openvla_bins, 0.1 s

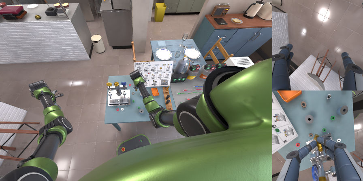R 3 -36 979, -4 59 81, -20 79 -59, 1, tips 0 -10 145, 12 7 146, -12 9 147. L -666 77 848, -33 14 93, 32 95 -3, 126, tips 0 75 145, 12 -74 147, -12 -74 147. Base. Head -23 60. Camera 1819, 0 -50 -87

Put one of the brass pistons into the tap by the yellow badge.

110 127 124 128 123 120 0 128 128 128 128 128 128 128 128 128 128 128 128 128 128 128 255 128 128 128 128 128 128 128 128 128 128 128 128 128 128
